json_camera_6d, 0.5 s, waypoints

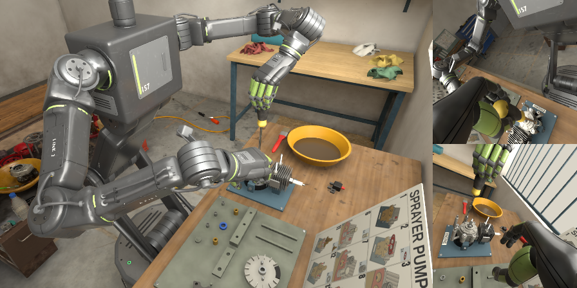R 78 82 663, 15 58 80, 82 -52 22, 46, tips 15 16 124, 23 77 125, 6 77 125, -10 40 66, -21 39 59. L 134 -120 779, 2 80 60, 88 -29 37, 25, tips 16 -29 124, 22 -67 125, 3 -69 126, -12 -62 122, -28 -64 109. Base. Camera 1476, -2 -80 -60
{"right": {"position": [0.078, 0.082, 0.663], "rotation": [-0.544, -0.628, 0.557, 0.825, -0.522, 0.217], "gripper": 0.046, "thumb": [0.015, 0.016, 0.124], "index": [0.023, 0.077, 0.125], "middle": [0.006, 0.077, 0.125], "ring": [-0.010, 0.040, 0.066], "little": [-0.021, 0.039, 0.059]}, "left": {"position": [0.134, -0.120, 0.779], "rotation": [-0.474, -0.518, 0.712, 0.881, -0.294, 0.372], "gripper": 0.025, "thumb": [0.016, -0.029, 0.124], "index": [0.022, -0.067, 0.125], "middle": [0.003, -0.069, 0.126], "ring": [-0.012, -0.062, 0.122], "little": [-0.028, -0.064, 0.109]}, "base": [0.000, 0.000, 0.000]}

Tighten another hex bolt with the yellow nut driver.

{"right": {"position": [0.078, 0.081, 0.663], "rotation": [-0.544, -0.628, 0.557, 0.825, -0.523, 0.217], "gripper": 0.046, "thumb": [0.015, 0.016, 0.124], "index": [0.023, 0.077, 0.125], "middle": [0.006, 0.077, 0.125], "ring": [-0.010, 0.040, 0.066], "little": [-0.021, 0.039, 0.059]}, "left": {"position": [0.134, -0.120, 0.779], "rotation": [-0.404, -0.538, 0.740, 0.915, -0.260, 0.310], "gripper": 0.010, "thumb": [0.017, -0.056, 0.114], "index": [0.020, -0.050, 0.120], "middle": [0.005, -0.055, 0.121], "ring": [-0.012, -0.062, 0.122], "little": [-0.028, -0.065, 0.109]}, "base": [0.000, 0.000, 0.000]}
